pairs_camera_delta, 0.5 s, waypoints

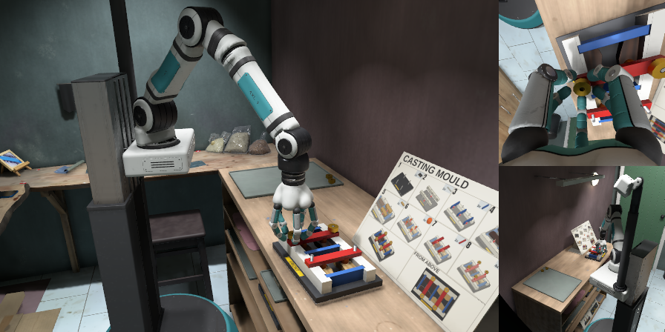R 117 181 983, 4 94 33, 64 23 -73, 38, tips 0 -27 146, 26 -8 146, 16 22 146, -16 22 146, -26 -9 146. Base. Camera 584, -3 -94 -33

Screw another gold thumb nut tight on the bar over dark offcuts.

position x=+0 y=-1 z=+0 rotation rx=-2.3 ry=-57.1 rz=-20.0 grip=+1 thumb thumb_x=+0 thumb_y=+1 thumb_z=+0 index index_x=+0 index_y=+0 index_z=+0 middle middle_x=+0 middle_y=+0 middle_z=+0 ring ring_x=+0 ring_y=+0 ring_z=+0 little little_x=+0 little_y=+0 little_z=+0 | base forward=+0 left=+0 turn_left=+0.0
